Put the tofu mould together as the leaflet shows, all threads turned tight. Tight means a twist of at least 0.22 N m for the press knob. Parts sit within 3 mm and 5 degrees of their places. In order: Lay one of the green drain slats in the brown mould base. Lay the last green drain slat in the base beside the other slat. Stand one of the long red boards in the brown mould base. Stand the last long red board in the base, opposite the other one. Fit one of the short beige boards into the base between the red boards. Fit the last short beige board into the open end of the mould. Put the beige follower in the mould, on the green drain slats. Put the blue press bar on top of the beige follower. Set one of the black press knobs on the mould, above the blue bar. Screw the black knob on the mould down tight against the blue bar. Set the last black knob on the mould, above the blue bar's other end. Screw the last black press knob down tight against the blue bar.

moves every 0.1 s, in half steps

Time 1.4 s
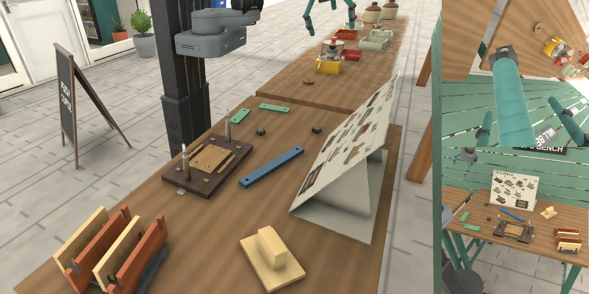C534 R596546506542582539438494578128e541466526

R500500500500500500460
R493504503500504502460
R485510505499512508460
R476514512498520512460
R467520515496526513462
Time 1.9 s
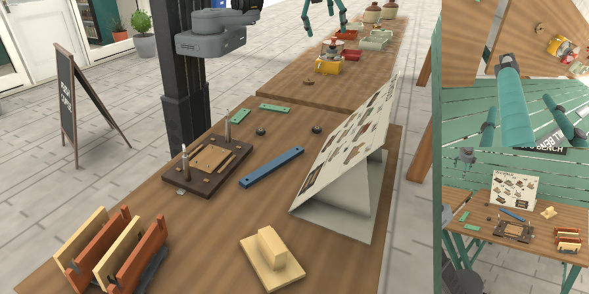C534 R592549507541585534448491585104e539465530

R463522516495530517500
R461522516497530520500
R461524516497530520500
R461526516497530518500
R461524516497530518500
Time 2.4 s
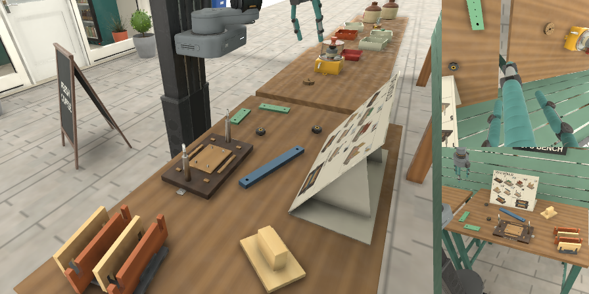C534 R582556512534592520476487596079e535462544

R461522516497530520500
R461524516495530519500
R460524517495532519500
R460524517497532520500
R460524517497530518500
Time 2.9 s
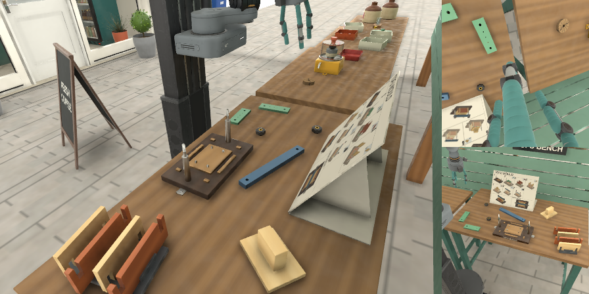C534 R571562517522597508508490599079e532461554

R461524516497530518500
R460522517497530520500
R460522517497530520500
R460524517497530518500
R465522516497528516500
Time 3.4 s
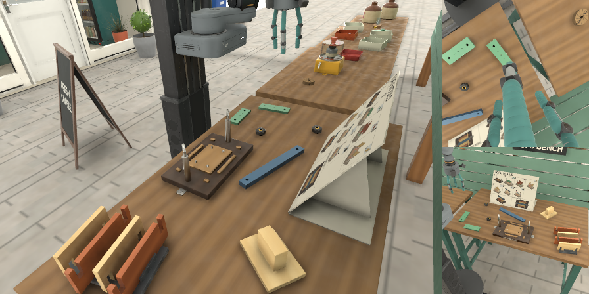C534 R560569521506600502537496593079e530461560

R469518513497526516500
R480512509498518512500
R491506505
hold
hold
hold
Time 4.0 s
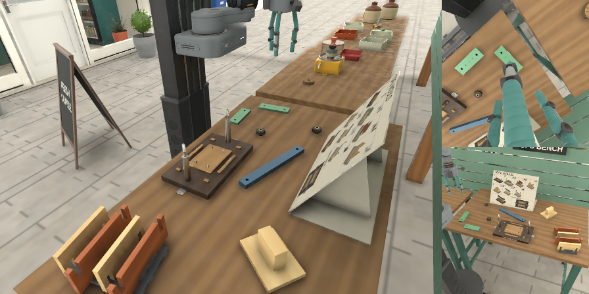C534 R556571523500600500547500589079e531461561

R500502500
R500510500e500512502
R500522500e500524502
R502532500e500534502
R502540500e500538500
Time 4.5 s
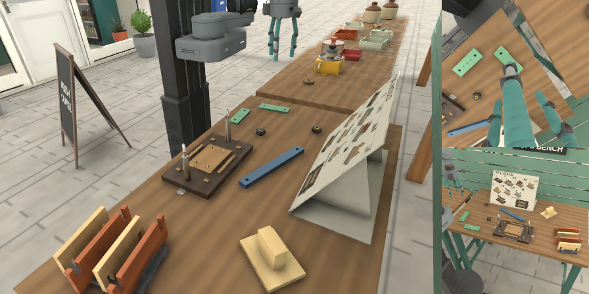C534 R556577523500600500546500589079e531465561

R500548500e503542496
R500550500e503542496
R500544500e500542498
R500544500e500542500
R500540500e500542502
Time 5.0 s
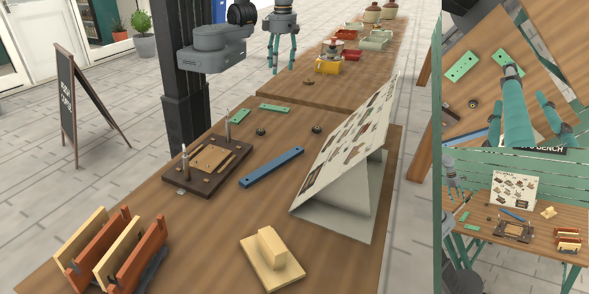C534 R556590523500600500546500589079e531477560

R500540500e500540502
R500538500e498538502
R500540500e498540502
R500542500e500542502
R500542500e500540500
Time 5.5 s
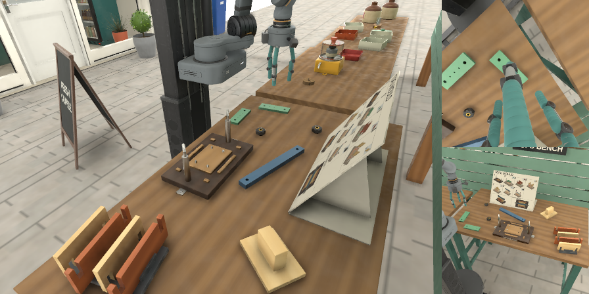C534 R556601523500600500546500589079e531488560

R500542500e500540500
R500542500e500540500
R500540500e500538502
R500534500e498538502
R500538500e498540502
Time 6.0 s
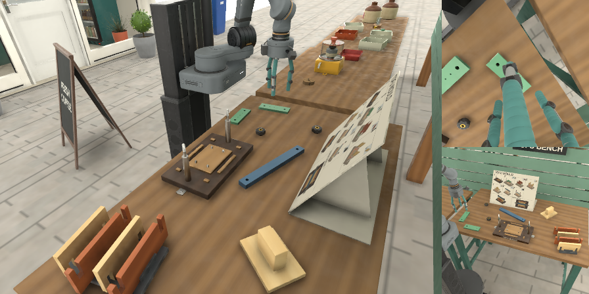C534 R556612523500600500546500589079e531499560

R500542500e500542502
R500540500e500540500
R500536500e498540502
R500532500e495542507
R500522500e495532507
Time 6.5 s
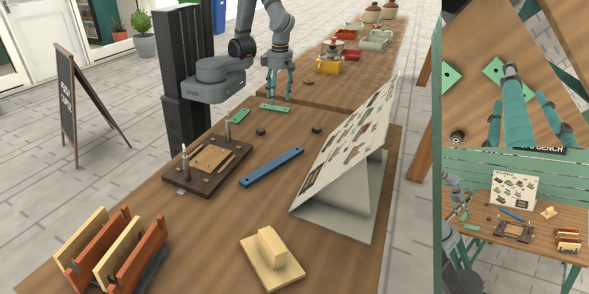C534 R556622523500600500546500589079e531511561

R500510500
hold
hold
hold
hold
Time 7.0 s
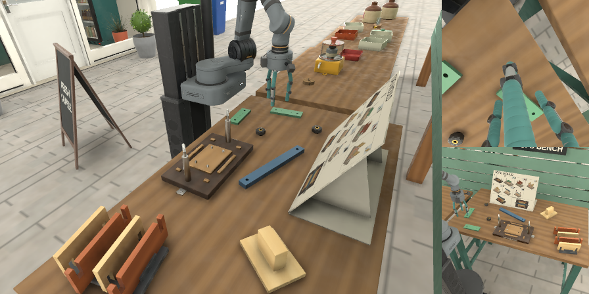C534 R556623523500600500546500589079e531512561

R513502486
R527502472
R537502464
R537502462500498500500
R530502467
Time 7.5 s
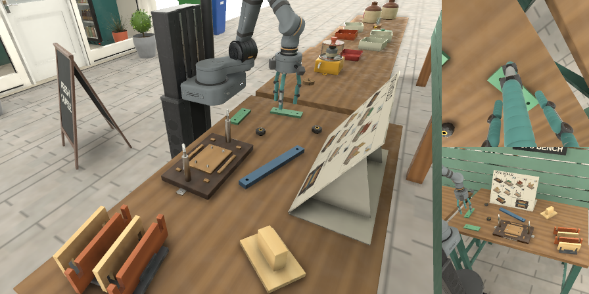C534 R564623515499600500546500589079e536514554

R524500476
R515500486
hold
hold
hold
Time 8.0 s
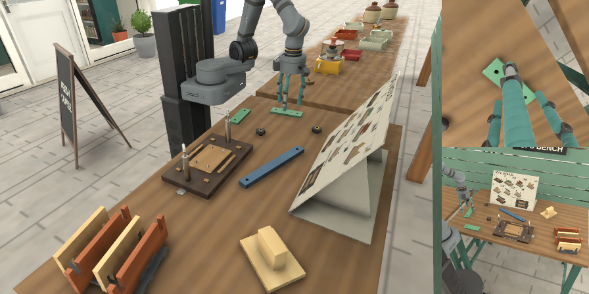C534 R567623512500600500546500589079e538515550

R498516500
R498532500500498500500
R500536500
R500528502
R500514502
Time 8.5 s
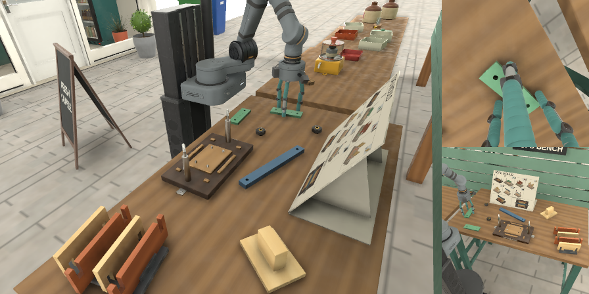C534 R566630512499600500545500589079e541517547

R500504500
hold
hold
R500500500500500500472
hold
hold
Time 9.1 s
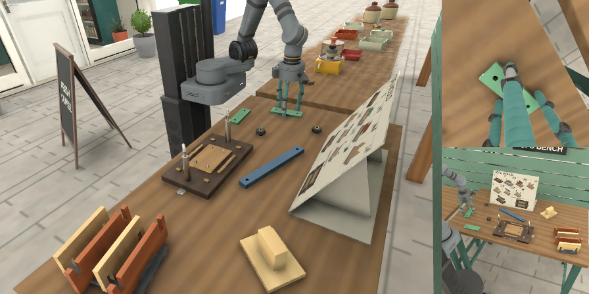C534 R566630512500600500545500589072e541517547

hold
hold
hold
hold
hold
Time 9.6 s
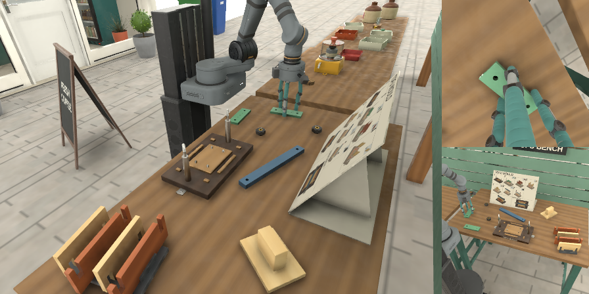C534 R566630512500600500545500589061e541517547

R500496500
R498474500
R495448495500498500500
R479432478500488500500
R461432457500478500500
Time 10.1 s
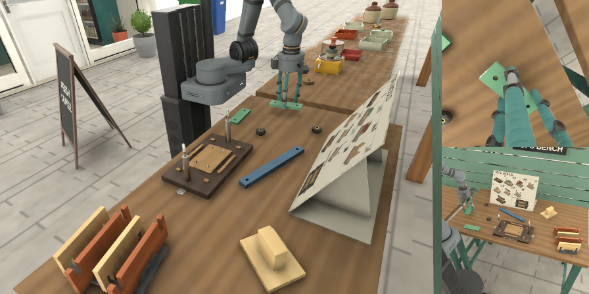C534 R563618509500600499539500592060e537514551

R446442438500472500500
R437454428502466502500
R434458426502464502500
R432458425500464502500
R431456427500464502500
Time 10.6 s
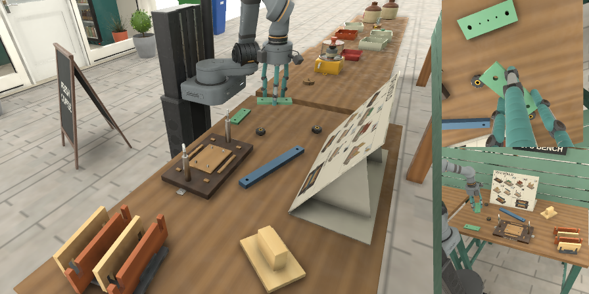C534 R546605490500600500508500600060e531513545

R433458428500464502500
R436458426500464502500
R436458426500464502500
R433458428500464500500
R433460428500464500500
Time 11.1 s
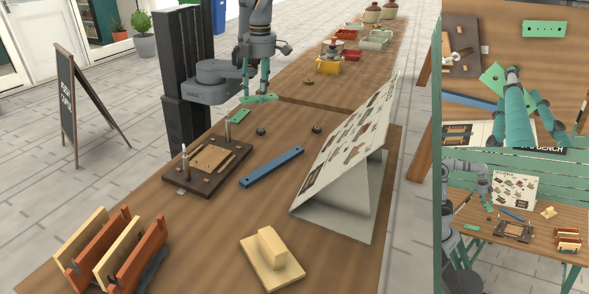C534 R528593470500600500474500597060e527513530

R432466425500462500500
R432472423500462500500
R432480423498462500500
R432490423498462502500
R432500423498462502500e467522423
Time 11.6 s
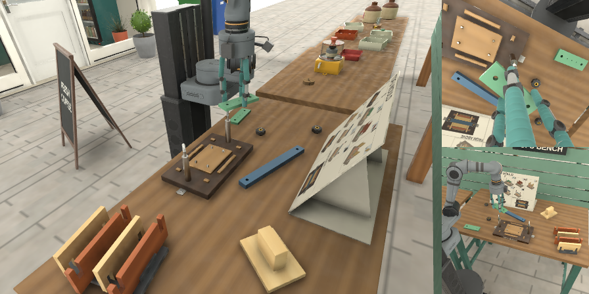C534 R509587450500600500442500581060e518515509

R434512424498464500500
R437534430498466500500
R442556435498468500500
R449572442498472502500
R458580450498474502500
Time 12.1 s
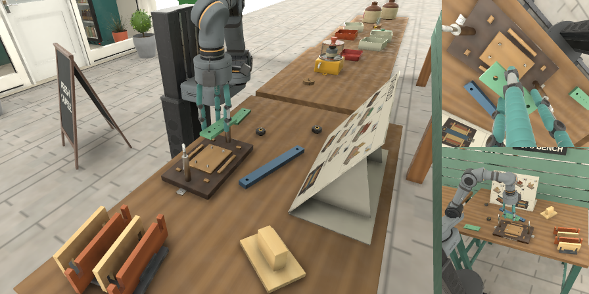C534 R493601432500600501420499561060e507523490

R470580464498482500500
R482578477498488500500
R492566488
R500550498
R504528501
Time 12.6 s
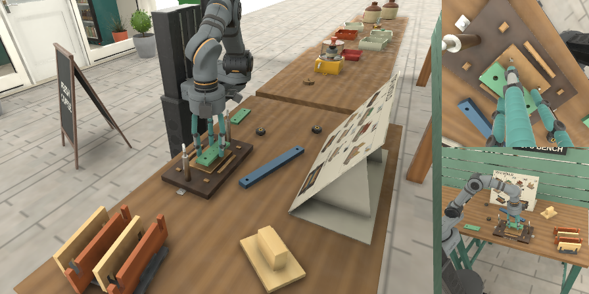C534 R489618427500600501416500554060e504530482

hold
hold
hold
R502500500
R504504499
R507508497502498500500
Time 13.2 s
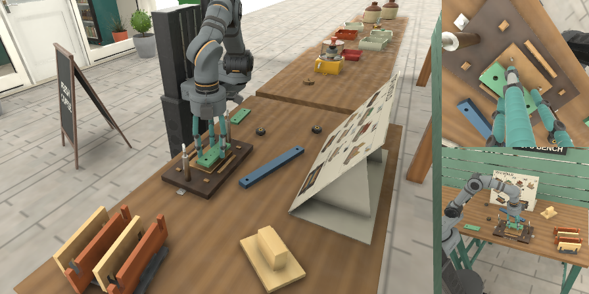C534 R490619427500600500416500554060e504530482

R505508497
R500510498500500500500
R498510500
R500510502
R500510500
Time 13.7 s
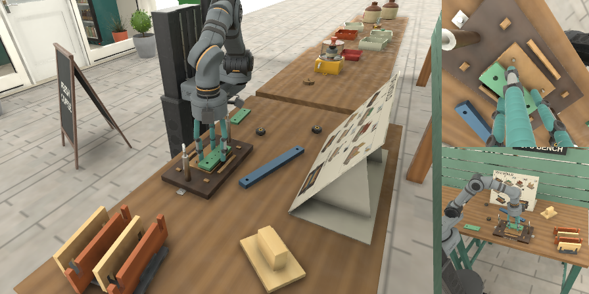C534 R490622427500600501416500554060e505531481

R500508500
hold
hold
R500502500500500500510
hold
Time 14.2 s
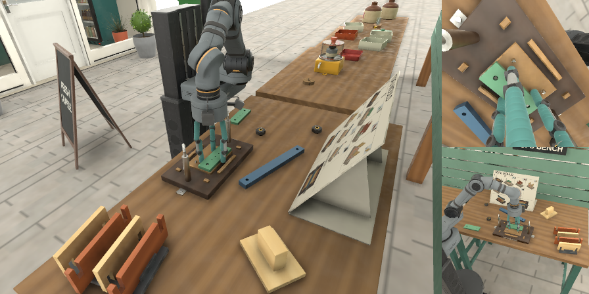C534 R490623427500600501416500554060e504532480

hold
R502500500
R502496500
R500474500
R498448500
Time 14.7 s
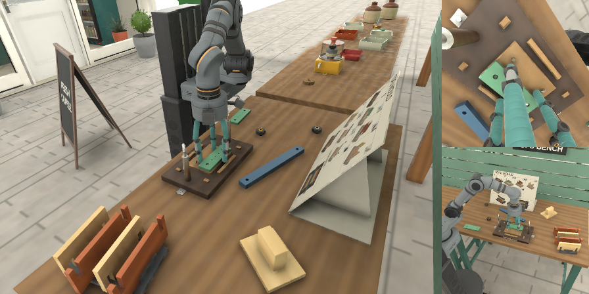C534 R490621427500600501416500554070e505531481

R499426506
R503414517
R510414536
R519422556
R524436575500498500500
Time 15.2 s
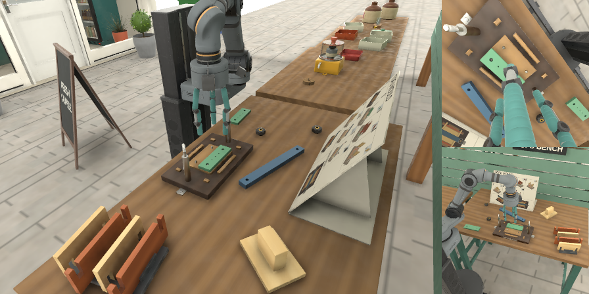C534 R493599434500600500416500554070e507522491

R526448586
R529460592
R528470596
R528484598504498501500
R530498599
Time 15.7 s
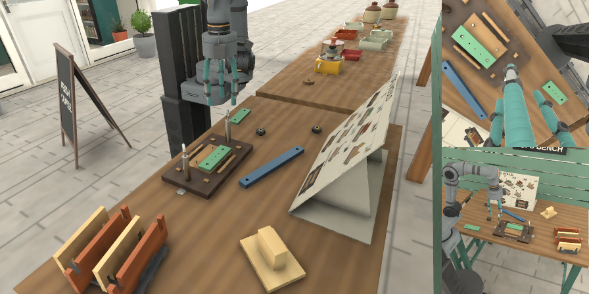C534 R500589459500600499415501553070e515513516

R530514599
R530526599502498498500
R530534597
R528538594
R529538592e531498576
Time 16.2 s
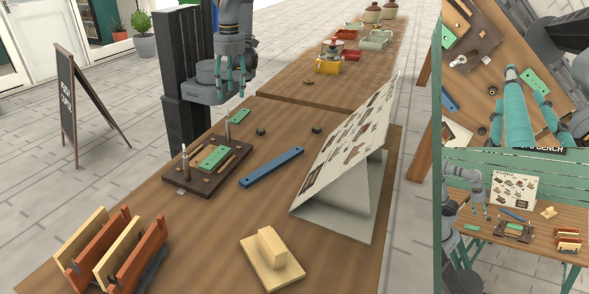C534 R508596485501600499414501551070e524512541

R529538592e529498576
R527548588502498500500e514498571
R524558575e500500559
R514568557e491500529
R509572532e488500498
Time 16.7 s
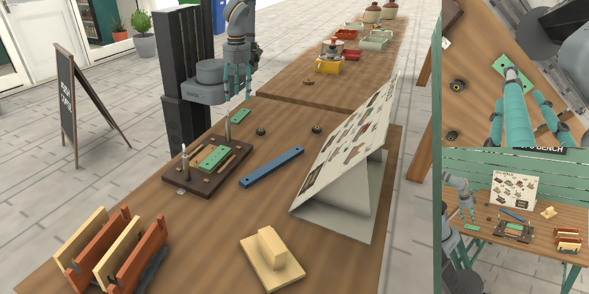C534 R515611506501600499414501551070e528512557

R505564509
R502548502
R500526500
hold
R500500500
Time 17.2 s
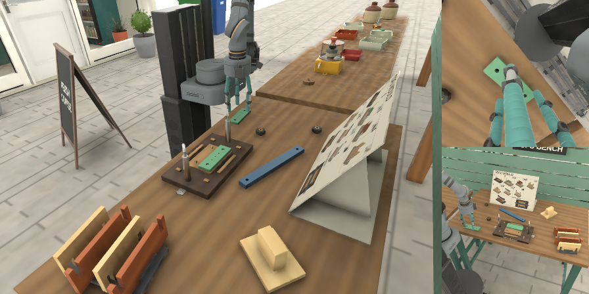C534 R515622508501600500414501551070e526512553

hold
R500500500500500500508
hold
hold
hold
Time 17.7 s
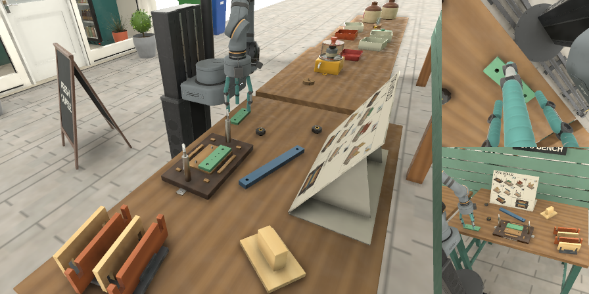C534 R515622508501600500414501551078e526512553

R500502500
R500516500
R498530500e489506484
R498534500e487508482
R500530502e493504483
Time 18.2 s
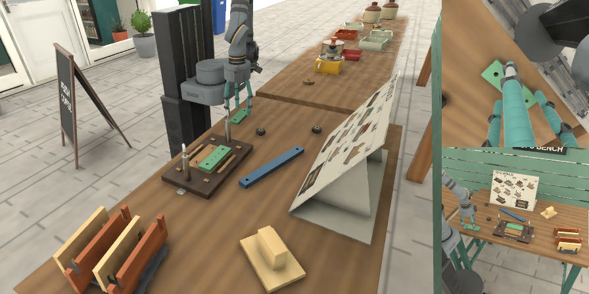C534 R515627508501600500414501551078e524513549

R502518500498498502500
hold
R500500502500500500500
hold
R500500498500500500472
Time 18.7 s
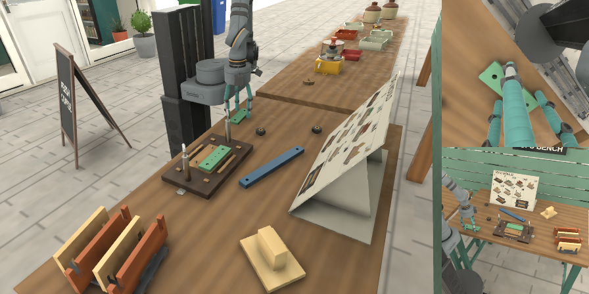C534 R515629508500600500414500550078e524513548

hold
hold
hold
hold
hold
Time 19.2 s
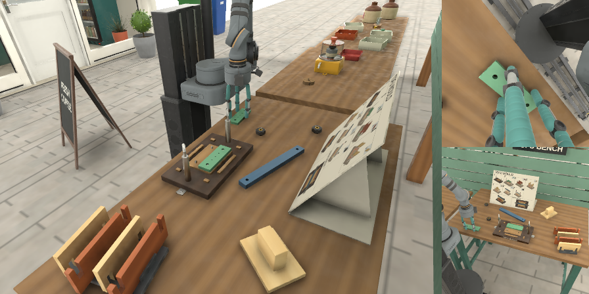C534 R515629508500600500413500550061e524513548

hold
hold
R500496500
R500476502
R500452502
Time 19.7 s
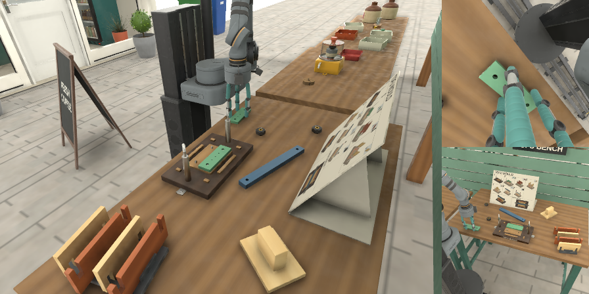C534 R515627508500600500413500550060e524513550

R500428502
R498412500
R498404498
R500404500
R500412500
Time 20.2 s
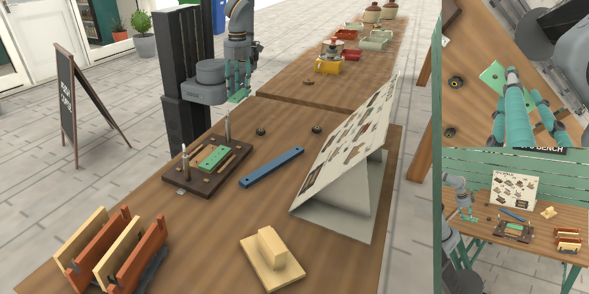C534 R515604508500600499414501550060e528512563

R500426500
R500456500
hold
hold
hold
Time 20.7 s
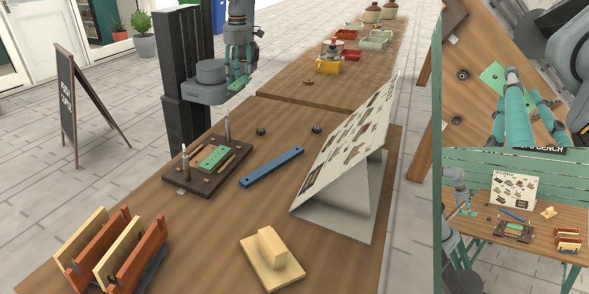C534 R515593508500600500414500550060e528512565

hold
B500495500
B500485500
B500474500
B500463500
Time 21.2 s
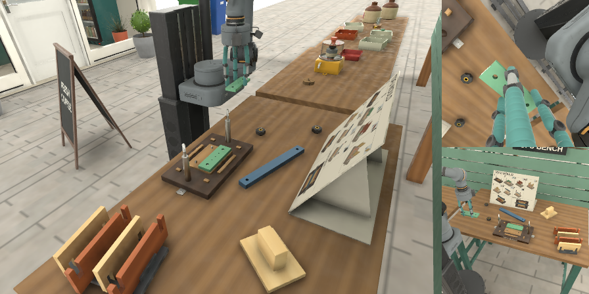C534 R512593503500600499414501550060e525512560

B500454500
B499446500
B499441500
B500437500
B500435500
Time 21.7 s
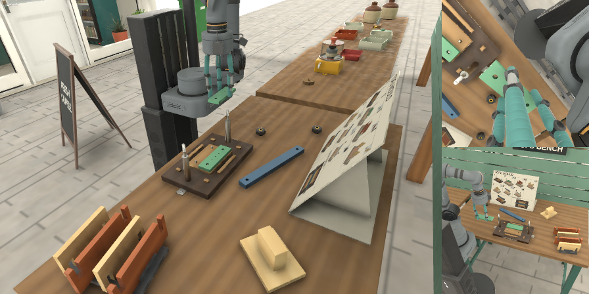C534 R496593478500600499414501550060e509512535

B500435500
B500437500
B499442500
B499448500
B500455500
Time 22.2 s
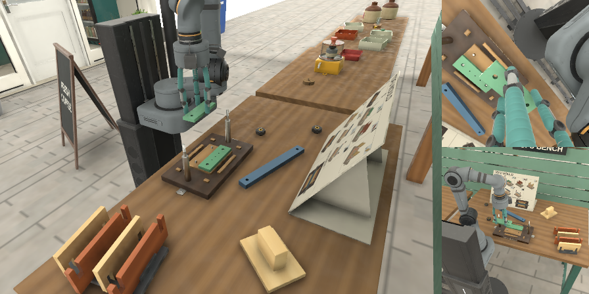C534 R478593450501600500414501550060e491512507

B500464500
B500475500
B500486500
hold
R502498502498500502500
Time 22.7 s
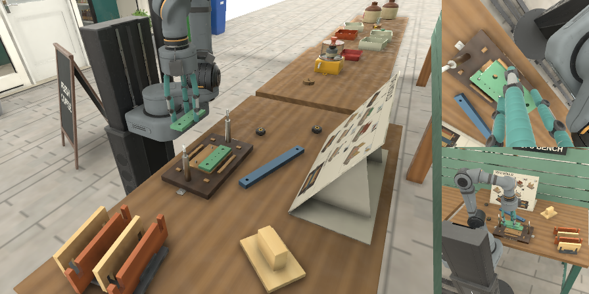C534 R471593439501600500414501550060e485512496

hold
hold
hold
hold
hold
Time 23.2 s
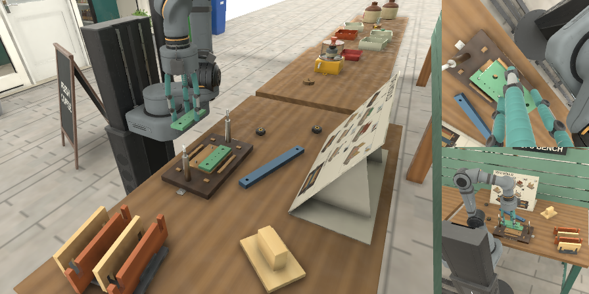C534 R472593440500600499414500550060e485512497

R509522495
R518544489500502500500
R525560484500504500500
R528568480500504498500
R528570480500504498500
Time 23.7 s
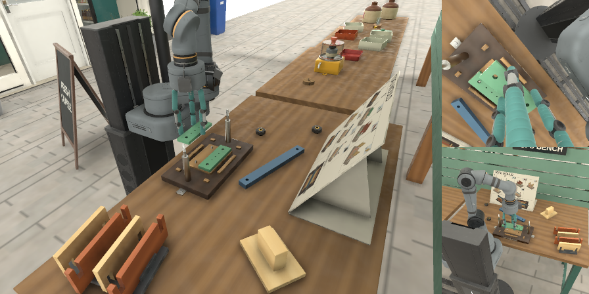C534 R476606437500600500415499552060e483512491

R525564482
R520550487498502500500
R516536491
R509520495498502498500
hold
